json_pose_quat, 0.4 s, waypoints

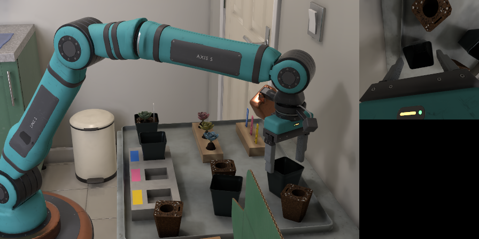R 792 -480 89, 0 0 -100, -92 -39 0, 85. Camera 395 -1440 651, 14 90 -41, 99 -15 -1
{"arm": {"position": [0.792, -0.480, 0.089], "rotation": [0.000, -0.835, 0.551, 0.000], "gripper": 0.085}}

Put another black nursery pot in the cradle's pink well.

{"arm": {"position": [0.792, -0.480, 0.078]}}
